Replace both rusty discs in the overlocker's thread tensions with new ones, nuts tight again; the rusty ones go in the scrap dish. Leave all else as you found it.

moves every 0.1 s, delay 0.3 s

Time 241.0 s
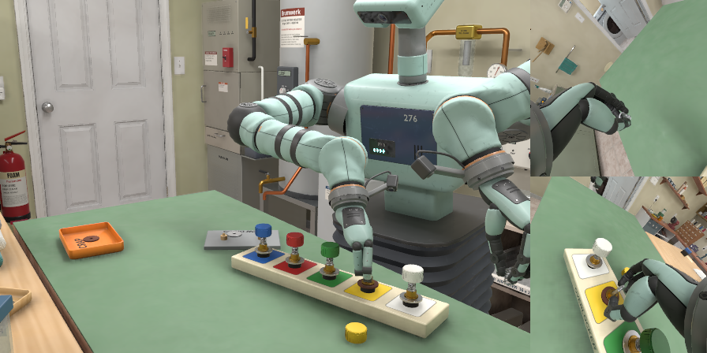C513 R541583447518598498486500401013t514521591i514557592m506536562e492533532 L578562407500600500445500583005t513471604i520453606m505453605e631490448

Rt500499500i501495500
Ri500499499
Rt500502499i500497498m500500499
Rt501506497i501496497m500500497
R500496502
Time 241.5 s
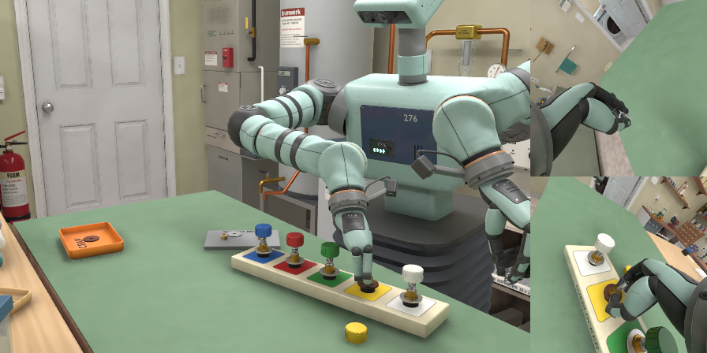C513 R541585447518598497486500401005t515525591i515549592m506536562e493534532 L578562407500600500445500583005t513471604i520453606m505453605e631490448

R500490502t501507498i501494498m500500497
R500482501m500500497e501487498
R500475501i501494497
R500471502m500500497
R500471502
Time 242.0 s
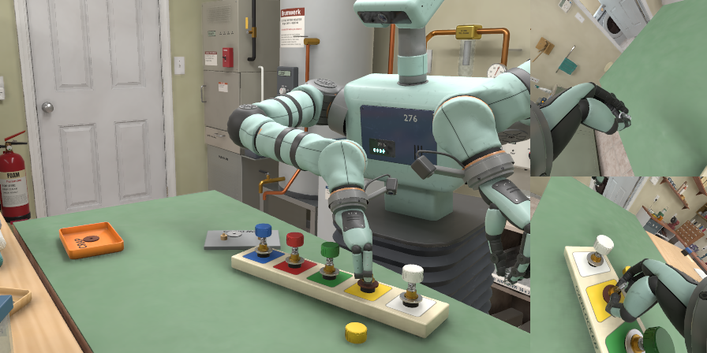C513 R541583448518598497486500401004t515526590i516548591m506536559e492534532 L578562407500600500445500583005t513471604i520453606m505453605e631490448

R494474498
R482481493m500500498
R469489488
R459495483
R456503482m500501499
